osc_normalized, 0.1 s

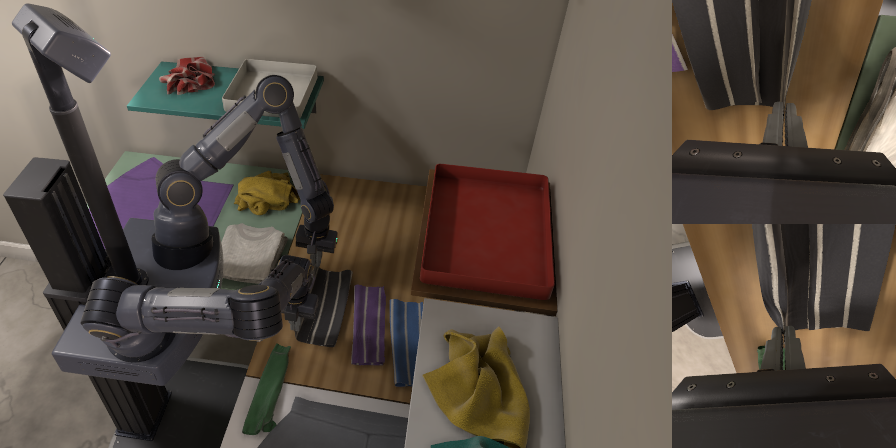R 384 37 803, -5 0 -100, 100 -5 -5, 3. L 395 270 803, -6 1 -100, -100 6 6, 3. Base. Camera 681 -927 2154, -13 70 -70, 99 16 -2

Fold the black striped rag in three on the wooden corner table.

[0.045, -0.001, 0.011, 0.004, 0.036, 0.001, 0.92, 0.044, -0.003, 0.009, 0.002, 0.039, 0.000, 0.92, 0.000, 0.000, 0.000]
